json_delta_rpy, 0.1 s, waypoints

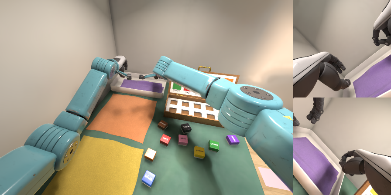R 769 -63 74, 28 -2 -96, 95 -8 29, 0, tips 33 79 95, 28 110 121, 5 40 64. L 792 118 117, 50 -6 -87, -86 9 -50, 31, tips 15 -24 124, 21 -70 125, 4 -70 125. Base. Head 0 40. Camera 174 0 461, 77 0 -64, 0 -100 0

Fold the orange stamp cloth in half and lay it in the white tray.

{"right": {"position": {"x": -11.9, "y": 16.1, "z": 33.7}, "rotation": {"roll": -0.5, "pitch": -4.3, "yaw": 1.3}, "thumb": {"thumb_x": -0.1, "thumb_y": -0.8, "thumb_z": 0.6}, "index": {"index_x": -0.1, "index_y": -0.2, "index_z": 0.1}, "middle": {"middle_x": -0.4, "middle_y": 0.0, "middle_z": 0.6}}, "left": {"position": {"x": 0.0, "y": 0.6, "z": -0.2}, "thumb": {"thumb_x": 0.1, "thumb_y": 0.3, "thumb_z": 0.0}, "index": {"index_x": 0.0, "index_y": -0.4, "index_z": 0.0}, "middle": {"middle_x": 0.0, "middle_y": -0.1, "middle_z": -0.1}}, "base": {"forward": 0.2, "left": 0.1, "turn_left": 0.1}, "head": {"pan": 0.1, "tilt": 0.0}}
